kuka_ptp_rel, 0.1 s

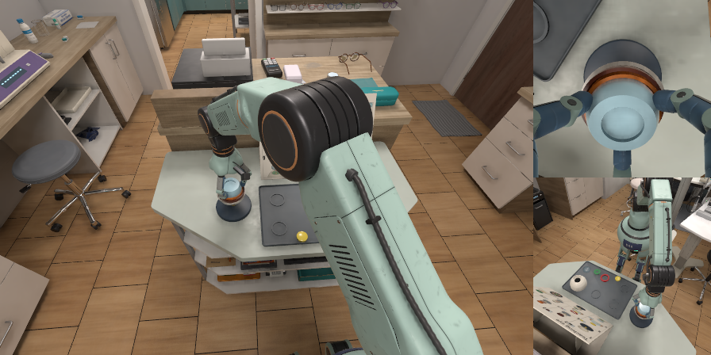R joints -20 40 77 -3 55 -69, 544 205 121, 0 0 -100, -1 100 0, 60, tips 0 -38 147, 34 19 146, -32 19 147. Torso joints 271. Base. Camera 49 194 718, 64 -14 -76, -21 -98 0

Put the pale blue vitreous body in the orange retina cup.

GRIP(44.7)
